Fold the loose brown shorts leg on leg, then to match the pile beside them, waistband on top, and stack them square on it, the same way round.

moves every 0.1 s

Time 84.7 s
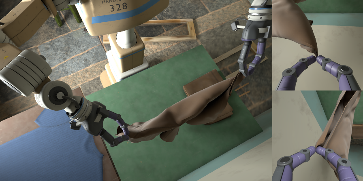C571 R494638265566569471504535593000t500488645i500504645e407606318 L588625310508571430591523534000t500506647i500489648e604595402

hold
hold
hold
hold
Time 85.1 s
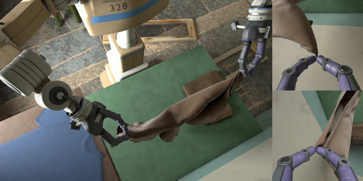C571 R494638265566569471504535593000t500488645i500504645e407606318 L588625310508571430591523534000t500506647i500489648e604595402

hold
hold
hold
hold
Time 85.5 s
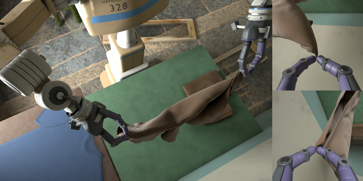C571 R494638265566569471504535593000t500488645i500504645e407606318 L588625310508571430591523534000t500506647i500489648e604595402

hold
hold
hold
hold
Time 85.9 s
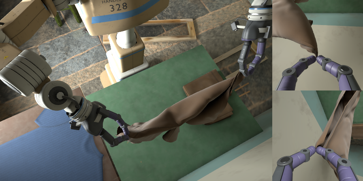C571 R494638265566569471504535593000t500488645i500504645e407606318 L588625310508571430591523534000t500506647i500489648e604595402

hold
hold
R500498501 L501499501
R501499499499501500500 L501499500500499501500
R503499497 L502499497499498502500e498497499
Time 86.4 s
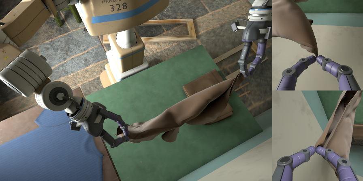C571 R494638264566569470505536593000t500488645i500504645e408606318 L588625309508571430590524535000t500506647i500489648e603595402

R504499496498502499500 L503499495498497502500e498496500
R505500493497502498500 L505499493497496502500t500484492i500525487e499500500
R506501491496503498500 L505499491496496503500t500486493i500523489e498502497
R508501489496503499500 L506499488495495504500e498502496
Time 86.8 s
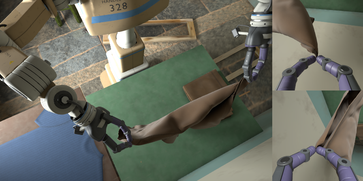C571 R496639259566567465509540591000t500488645i500504645e409607317 L591625304509568427587530539000t500506647i500489648e603594402

R509502487496503499500 L507500487495493505500e497504495
R509503486495504498500 L508502486494493506500t500484492i500525487e498506493
R509505485494504497500 L508503484494492507500t500486493i500523489e498510492
R509506486494504497500 L507503485494491508500t500484492i500525487
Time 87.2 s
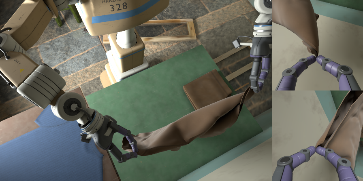C571 R500641253566563458513545588000t500488645i500504645e412609316 L594626298511564424580539545000t500506647i500489648e602596400

R509509486495504497500 L507505486494490510500t500486493i500523489
R508510488495503498500 L506507488494490511500
R507511491496503498500 L505508490495490511500
R505512495497502498500 L504508494496491511500
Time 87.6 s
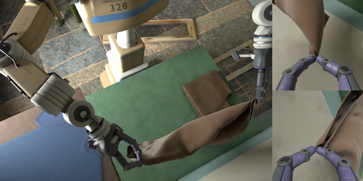C571 R504647246566557451520550584000t500488645i500504645e415614315 L597630290513560421563556553000t500506647i500489648e602601397

R502513498 L502509498496491512500
R500514501 L501511502497490513500
R498517505 L499514505498490514500
R497521508501499500500 L497519508499490515500
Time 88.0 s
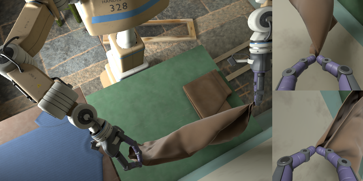C571 R504655246566557450520551584000t500488645i500504645e414618314 L597636290513560421542569559000t500506647i500489648e604607396

R496524510501498500500 L495523511500489516500
R494526512502497500500 L495525513502489516500
R494526513502497501500 L494525513502490515500
R493526515502497501500 L493526515503491514500
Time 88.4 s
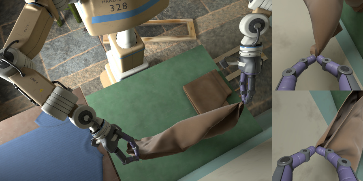C571 R502667250567559455516549586000t500488645i500504645e410624315 L594648295511564424515574565000t500506647i500489648e606614397

R493525516502497501500 L494525516503492512500
R493523516502497502500 L494522516503493511500t500484492i500525487
R493520516502497502500 L493519516504494510500t500486493i500523489e502508502
R492518517503497502500 L492518518504494509500t500484492i500525487e502507501
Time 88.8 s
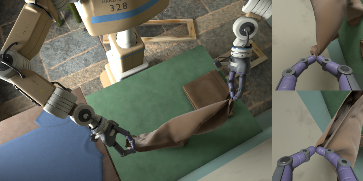C571 R499677257568562460511546588000t500488645i500504645e405629316 L591658302508570429496572570000t500506647i500489648e609620398

R491518519503497503500 L492517520505495508500e502508501
R490517521503497503500 L491516521505495508500t500486493i500523489e503504502
R490517523504496504500 L489516523505495508500t500483491i500527486e504498505
R489516524504496504500 L489517525506495508500t500486493i500523489e504494505
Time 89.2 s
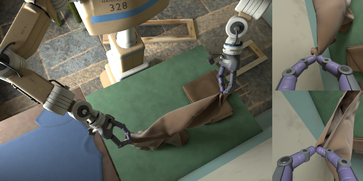C571 R494686266566567466504542591000t500488645i500504645e401631318 L587666310505575435482565574000t500506647i500489648e611621401

R489516525504495504500 L490516525507496508500t500483491i500527486e503492504
R488516525504495504500 L489515526507496507500t500481490i500530484e503492505
R488516525505495504500 L488515526506496507500t500478488i500533481e503497504
R487516526505495504500 L488515526507497506500t500476486i500536478e502498503
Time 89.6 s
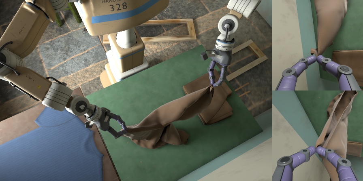C571 R489694276564573476495536593000t500488645i500504646e397632320 L582674321500582442471555578000t500505647i500489648e613619404

R488516526504495504500 L488516526507497506500t500474484i500539474e502499503
R488516526504496504500 L488515526507497506500t500473483i500541473e502501503
R489515525504496504500 L489515525506498505500e502500503
R489516523503495504500 L490515524506499504500e502500503
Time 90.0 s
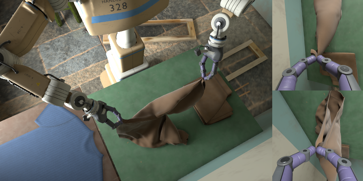C571 R484702287561577484487530595000t500488645i500504646e393633322 L577682332496587450464545582000t500505647i500489648e614619406

R490517523503495503500 L490516524506499504500t500475485i500538476e502501503
R490517523503496503500 L490516523506499504500t500473483i500541473
R489516523503496503500 L490516523506499504500t500475485i500538476
R489516523503495503500 L490515523506499504500t500481489i500531483
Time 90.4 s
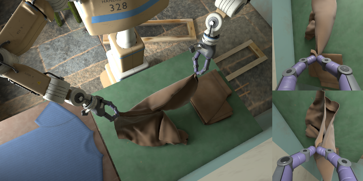C571 R479710297559581491480525595000t500488645i500504646e390635324 L572689342492590458460536585000t500505647i500489648e615620408

R490516523503495503500 L489516523506499503500t500486493i500523489
R489517523504496503500 L489516524506499503500
R489516522504496503500 L489516523505499503500
R489516523503495503500 L490515523505499503500
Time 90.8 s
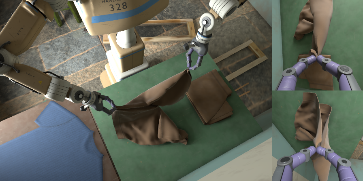C571 R475718306555583500472519594000t500488645i500504646e388638326 L567697351488593465457527586000t500505647i500489648e616624408

R490516523503495503500 L490516523506499503500
R490516523503496502500 L490516523506500503500
R490515521502496502500e499502501 L490514522505500503500
R491514520502496502500 L491513520504500503500
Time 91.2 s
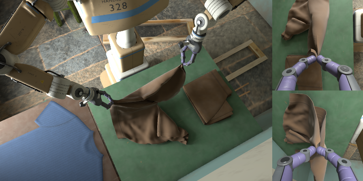C571 R470725316552585506466514593000t500488645i500504646e387640327 L563704361484595473456518588000t500505647i500489648e616629409

R492511518502496502500 L492512518504500502500e499524503
R492510516502497502500 L493510516504500502500e497535504
R493510515502497501500 L494509515503500502500e495535505
R495508513502498501500 L495508513503500501500e496523503
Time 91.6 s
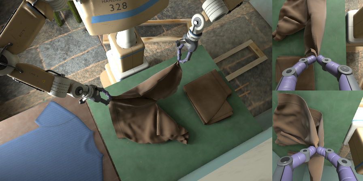C571 R467730322550586511462511592000t500488645i500504646e386641328 L560709366482596477455512589000t500505647i500489648e615641411

R496505511501498501500 L496507511502501501500e498512503
R496504509501498501500 L497505508501501501500e499506502
R497504507 L498503507501500501500e498505501
R498502505 L498501506e498503500
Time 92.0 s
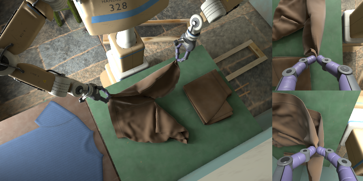C571 R466733326549586514459509591000t500488645i500504646e386642328 L558712370480596480456509589000t500505647i500489648e615645412

R499500504 L499500504501500500500
R499499502500499500500
L500499502
hold
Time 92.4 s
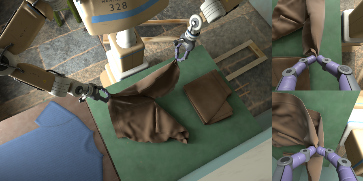C571 R465733326549586514459508591000t500488645i500504646e386642328 L558712371480596481456508589000t500505647i500489648e615646412

hold
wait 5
R499500503 L500501503
R499502504501500500500 L499504505500501500500
R498504505 L497508508501502499500e499500498
